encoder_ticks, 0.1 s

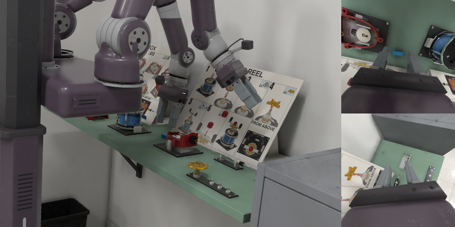R joints -7 19 20 125 -96 40 -21, 428 -289 215, 35 -60 -72, -87 -49 -2, 38. L joints -15 46 22 88 7 36 13, 416 80 63, -22 -1 -98, -8 100 0, 53. Torso joints 712. Base. Camera -616 -1272 511, 59 77 -24, 80 -59 8
1970,2269,2272,3466,954,2503,1803,38,1881,2567,2297,3054,2123,2458,2201,53,712,0,0,2048

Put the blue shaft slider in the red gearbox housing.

1970,2269,2273,3467,948,2509,1800,38,1881,2571,2298,3051,2125,2456,2200,53,712,0,0,2048
